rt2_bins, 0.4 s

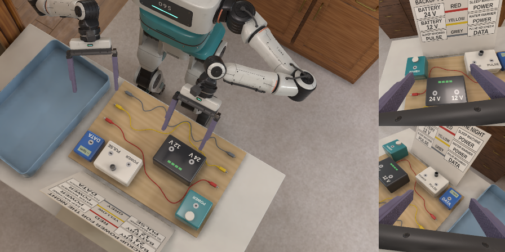R 478 -87 1101, 60 38 -70, 53 -85 0, 128. L 491 256 1102, 71 -1 -70, -2 -100 -1, 128. Base. Camera 929 408 2467, -33 -10 -94, -46 89 6

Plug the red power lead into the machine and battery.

0 129 131 111 103 144 145 74 131 141 112 149 150 98 74 128 128 128
